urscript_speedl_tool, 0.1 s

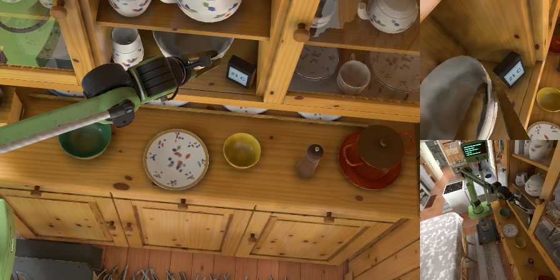R 71 1285 748, 52 64 57, 50 31 -81, 3. Camera 1727, 5 92 38, 100 -5 0

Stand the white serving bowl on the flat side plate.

speedl(in_tool([0.017, 0.029, -0.107, 0.00, 0.00, 0.00]), a=5)
rq_move(255)
